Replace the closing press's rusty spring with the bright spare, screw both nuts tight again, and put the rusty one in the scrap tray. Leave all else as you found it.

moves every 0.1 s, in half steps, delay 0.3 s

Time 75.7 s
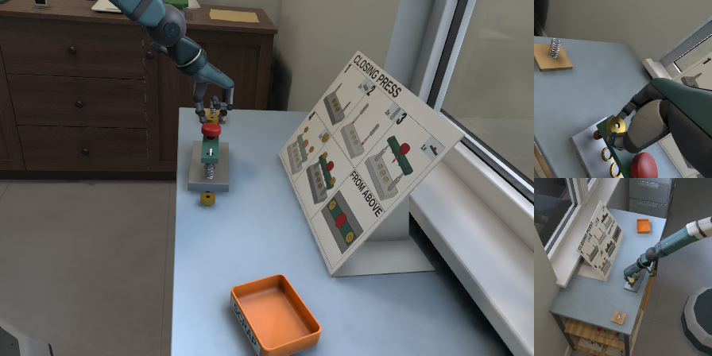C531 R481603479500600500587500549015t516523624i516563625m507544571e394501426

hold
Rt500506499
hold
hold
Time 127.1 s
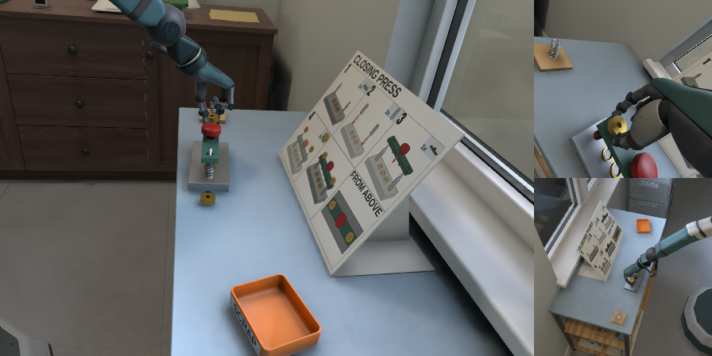C531 R481603479500600500587500549010t505527625i526560626m507545574e394501426

Ri503504500
Rt500495500i499505500
Rt508493500i492507500
Rt514492500i486507500
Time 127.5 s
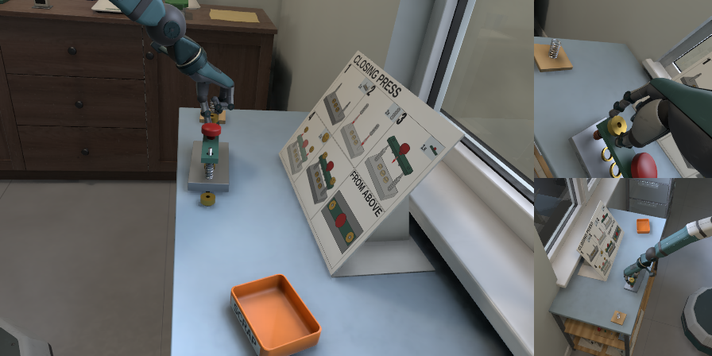C531 R481603479500600500587500549009t499527625i531559626m507545574e394501426

Rt515494500i486505500
Rt510500500i491499500
Rt505509499i497491499
Rt502515498i501486497
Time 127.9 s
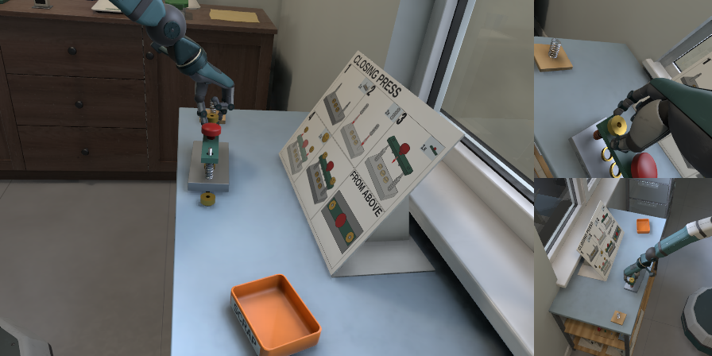C531 R481603479500600500587500549020t508520625i522567626m507545574e394501426

Rt498514498i502486497
hold
Rt497513497i503487496
Rt497513497i504487496
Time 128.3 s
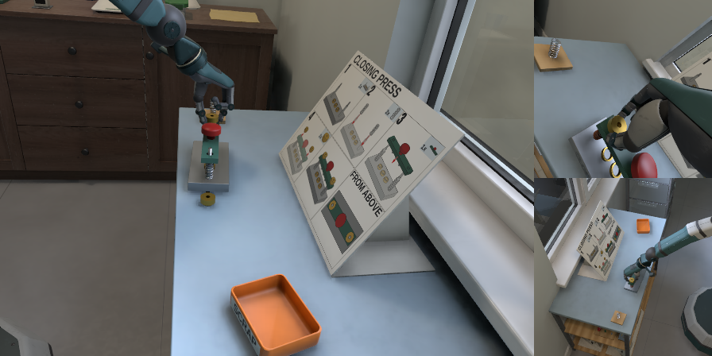C531 R481603479500600500587500549015t515523625i516563626m507545574e394501426

Rt496514498i504487496
Rt496515498i504486496
Rt497516498i503486496
Rt498516498i502485496
Rt501516498i500485496
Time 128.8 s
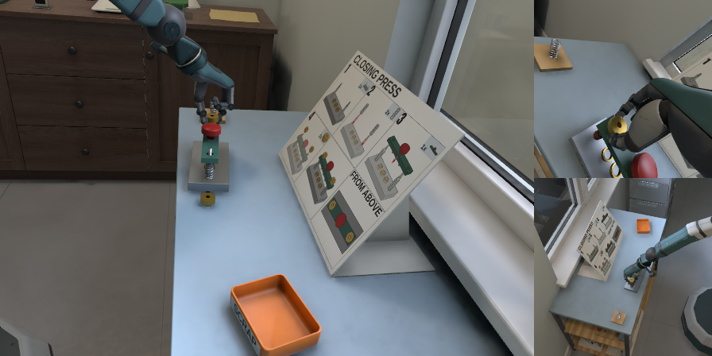C531 R481603479500600500587500549014t510524625i520562626m507545574e394501426

Rt496502500i503498500
Rt496499500i503501500
Rt496497500i504503500
Rt498496500i501504500
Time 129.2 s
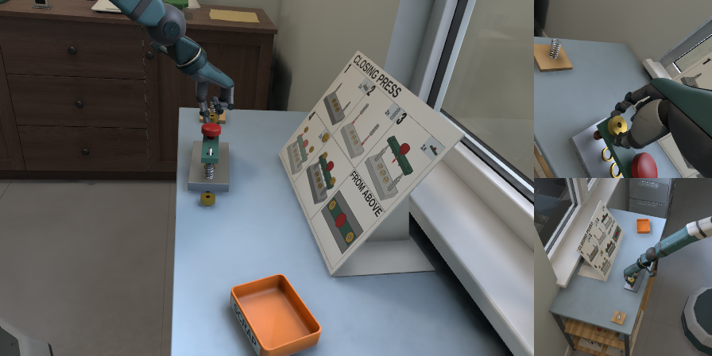C531 R481603479500600500587500549008t502529625i528558626m507545574e394501426

Rt505493500i495506500
Rt512492500i489507500
Rt516493500i486506500
Rt512498500i489502500
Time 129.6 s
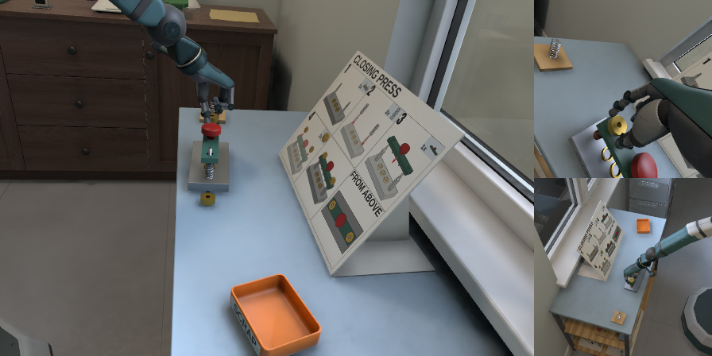C531 R481603479500600500587500549011t498526625i532561626m507545574e394501426

Rt506505499i494494498
Rt503513498i499487497
Rt501515498i501485497
Rt498513498i502487497
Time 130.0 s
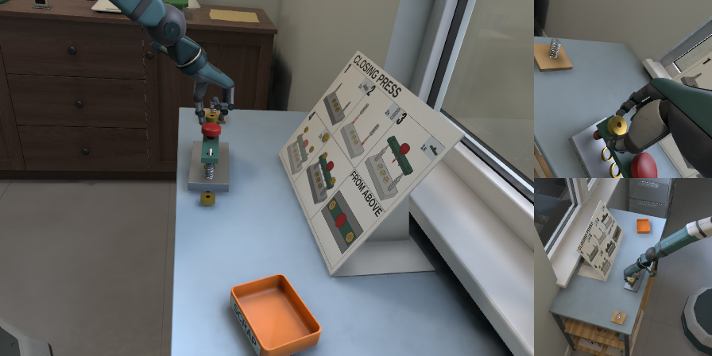C531 R481603479500600500587500549022t513519625i518568626m507545574e394501426

Rt497512498i503488497
Rt497513497i504488496
Rt496514498i504487496
Ri504487496
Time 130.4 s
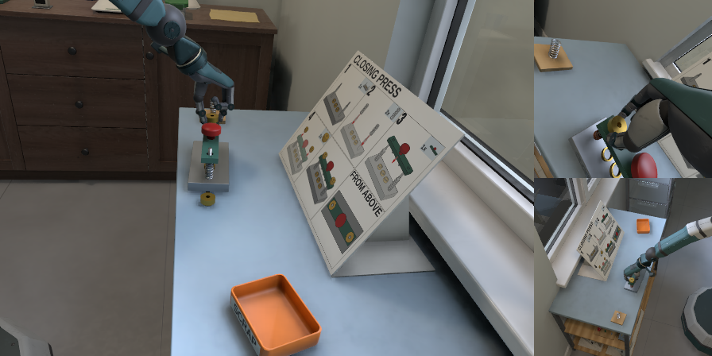C531 R481603479500600500587500549015t514524625i515563626m507545574e394501426

Rt497515498i504486496
Rt498516498
Rt499516498i501485496
hold
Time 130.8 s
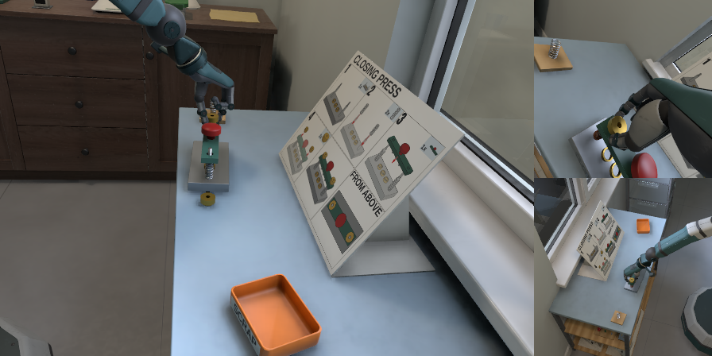C531 R481603479500600500587500549014t509525625i521562626m507545574e394501426

Rt496501500i504499500
Rt495497500i504502500
Rt496496500i502504500
Rt502494500i498506500
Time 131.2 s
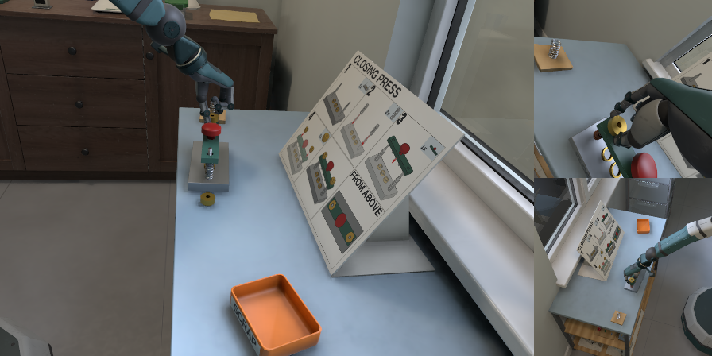C531 R481603479500600500587500549007t502529625i528558626m507545574e394501426

Rt509493500i491507500
Rt515493500i486507500
Rt514496500i487503500
Rt509502499i492497499
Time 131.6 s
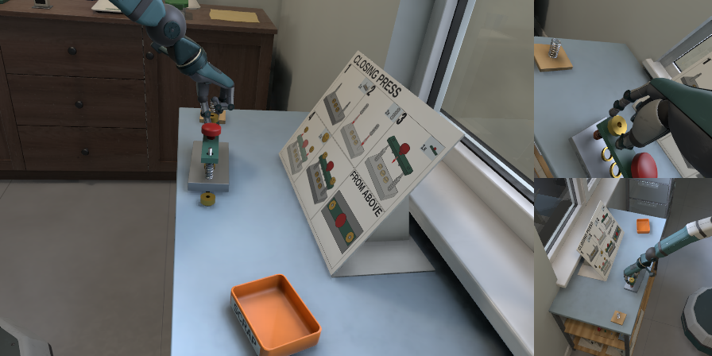C531 R481603479500600500587500549014t500524625i530563626m507545574e394501426

Rt504510499i498490498
Rt502514498i501486497
Rt498513498i502487497
hold
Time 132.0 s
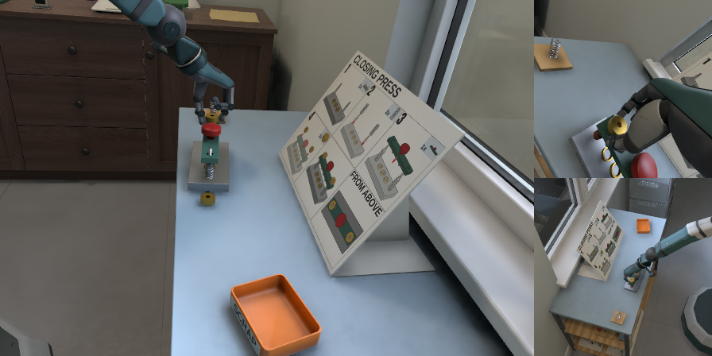C531 R481603479500600500587500549020t514520625i516567626m507545574e394501426

Rt497513498i503488497
Rt497513497i504487496
Rt496514497i504487496
Rt497515498i504486496
